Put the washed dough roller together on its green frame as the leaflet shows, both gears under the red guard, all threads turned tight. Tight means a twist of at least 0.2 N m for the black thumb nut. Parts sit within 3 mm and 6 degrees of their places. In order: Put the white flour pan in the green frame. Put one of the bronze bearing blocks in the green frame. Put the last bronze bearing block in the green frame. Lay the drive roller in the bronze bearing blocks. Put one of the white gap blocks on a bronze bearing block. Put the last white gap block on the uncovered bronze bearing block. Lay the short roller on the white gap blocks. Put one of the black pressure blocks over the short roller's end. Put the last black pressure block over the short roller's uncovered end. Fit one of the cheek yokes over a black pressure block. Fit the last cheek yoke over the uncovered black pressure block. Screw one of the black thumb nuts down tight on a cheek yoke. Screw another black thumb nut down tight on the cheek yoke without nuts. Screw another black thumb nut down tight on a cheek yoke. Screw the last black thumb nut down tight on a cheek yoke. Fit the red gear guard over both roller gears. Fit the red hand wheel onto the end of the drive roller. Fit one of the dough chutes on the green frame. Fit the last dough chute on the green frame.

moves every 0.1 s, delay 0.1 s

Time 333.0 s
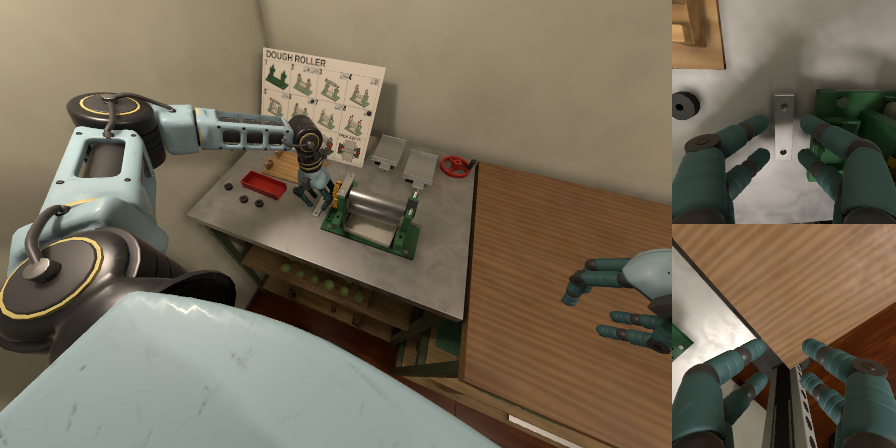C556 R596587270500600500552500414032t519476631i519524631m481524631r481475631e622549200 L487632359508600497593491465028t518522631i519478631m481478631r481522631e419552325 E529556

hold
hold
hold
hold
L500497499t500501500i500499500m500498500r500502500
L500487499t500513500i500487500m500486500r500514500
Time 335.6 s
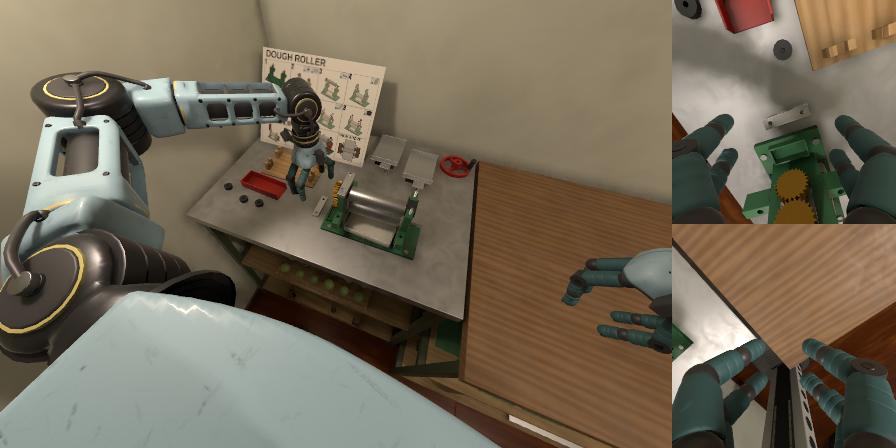C556 R596586270500600500552500414032t519476631i519524631m481524631r481475631e622549200 L484614361502600500567499574092t518554631i519446631m481446631r481554631e417546324 E529556

L498525499500477501500
L498515499
L499507499500493500500
hold
hold
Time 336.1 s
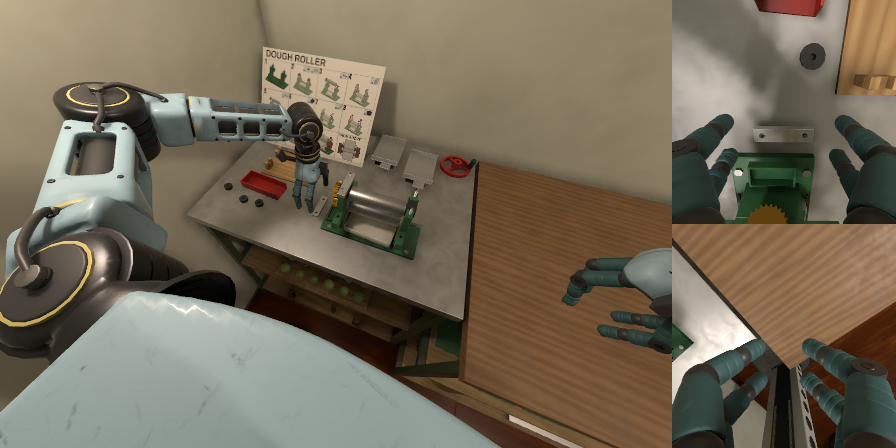C556 R596586270500600500552500414032t519476631i519524631m481524631r481475631e622549200 L483626361500600500536500593092t518554631i519446631m481446631r481554631e419549325 E529556

hold
hold
L500507499501501500500
L500515498
L500521498
L500522498500501500500
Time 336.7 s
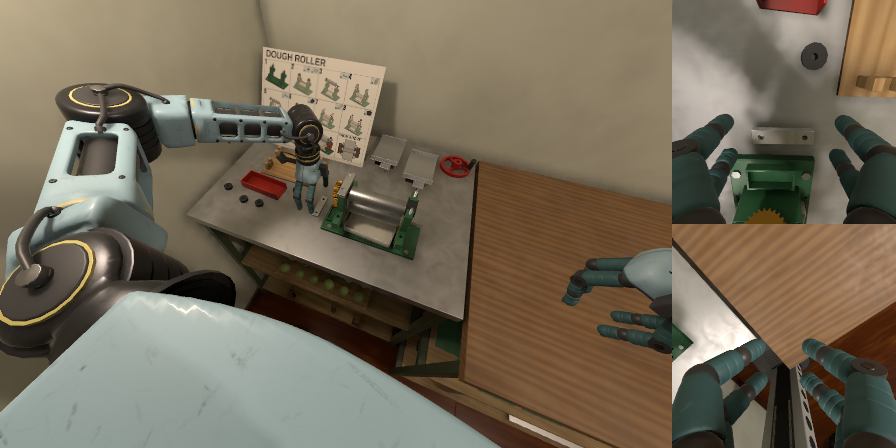C556 R596586270500600500552500414032t519476631i519524631m481524631r481475631e623549201 L483628361500600500536500593092t518554631i519446631m481446631r481554631e419550325 E529556

L500520498
L500518498
hold
L500506499
hold
